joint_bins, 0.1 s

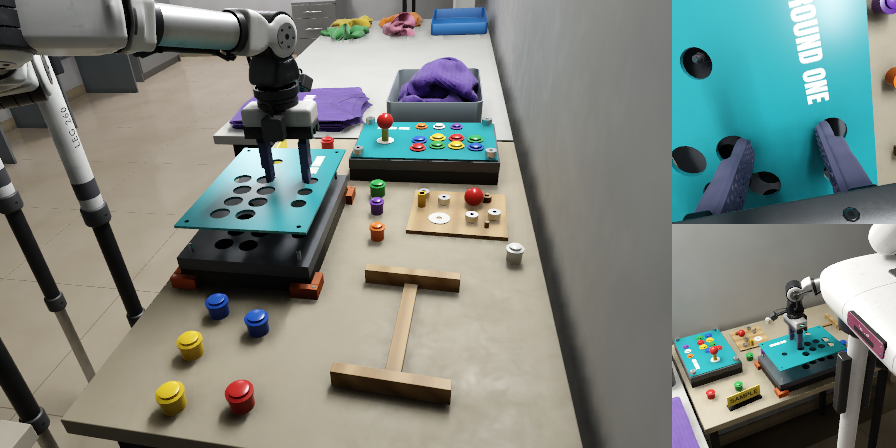R joints 43 109 -96 121 -77 76 -24, 643 116 116, 2 -1 -100, 99 15 1, 52. Torso joints 609. Base. Camera 1004 -554 480, -33 78 -52, 93 35 -7

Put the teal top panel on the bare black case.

127 126 125 129 125 126 130 97 128 128 128 128
